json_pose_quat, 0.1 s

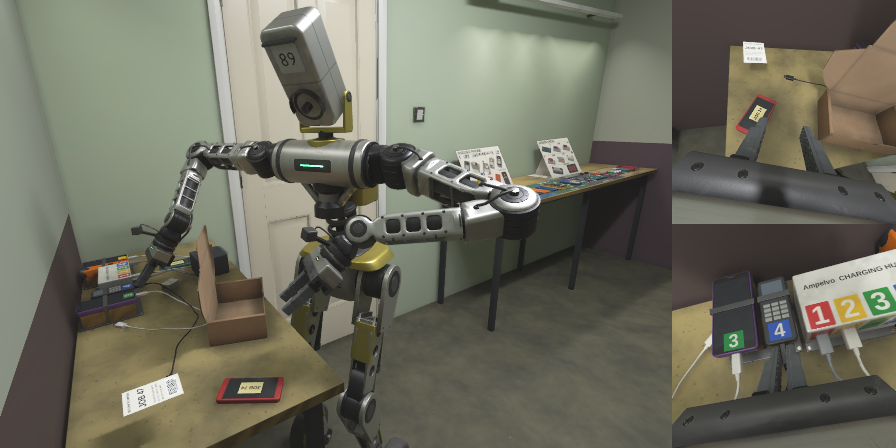R 369 -469 57, 55 -27 -79, -44 -90 0, 9. L 383 119 154, 54 -54 -64, -71 -71 0, 46. Base. Camera 892 573 523, -80 -52 -29, -53 85 -3
{"right": {"position": [0.369, -0.469, 0.057], "rotation": [0.072, 0.922, -0.213, 0.317], "gripper": 0.009}, "left": {"position": [0.383, 0.119, 0.154], "rotation": [0.163, 0.837, -0.347, 0.390], "gripper": 0.046}, "base": [0.000, 0.000, 0.000]}

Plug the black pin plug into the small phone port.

{"right": {"gripper": 0.020}, "left": {"position": [0.383, 0.120, 0.154]}}
